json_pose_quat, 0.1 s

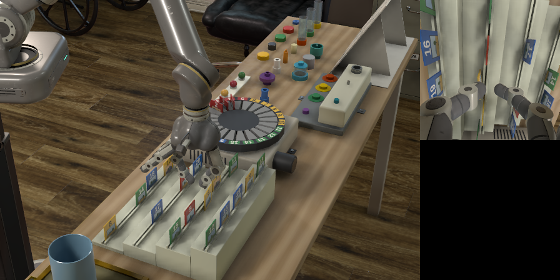R 554 -231 159, 0 1 -100, -94 34 1, 12, tips 0 -18 176, 30 125 156, 0 17 178, -30 124 157. Base. Camera 678 -1537 1104, -6 84 -54, 100 7 0
{"arm": {"position": [0.554, -0.231, 0.159], "rotation": [0.000, 0.573, -0.819, -0.004], "gripper": 0.012, "thumb": [0.000, -0.018, 0.176], "index": [0.030, 0.125, 0.156], "middle": [0.000, 0.017, 0.178], "ring": [-0.030, 0.124, 0.157]}, "base": [0.000, 0.000, 0.000]}

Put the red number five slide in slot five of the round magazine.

{"arm": {"position": [0.550, -0.261, 0.151], "rotation": [-0.001, 0.564, -0.825, -0.001], "thumb": [0.000, -0.019, 0.176], "ring": [-0.030, 0.124, 0.158]}}
